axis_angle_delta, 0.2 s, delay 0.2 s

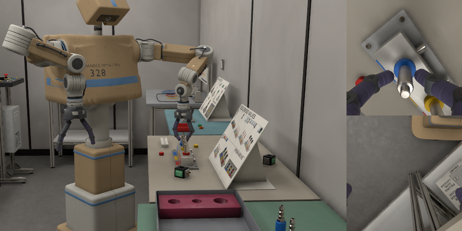R 298 -303 1017, 1 0 -100, 0 100 0, 126, tips 0 -74 146, 0 74 147. L 273 302 936, 0 0 -100, 97 26 0, 25, tips 0 21 146, 0 -21 146. Base. Camera 1664 -1132 1426, -70 69 -19, 70 71 1

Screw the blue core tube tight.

right position: 0.0 0.0 0.0; index: 0.0 0.0 0.0
left position: 0.0 -0.1 0.0; rotation: 0.00 0.00 1.00 56.1; gripper: 2.5; thumb: 0.0 0.0 0.0; index: 0.0 0.0 0.0
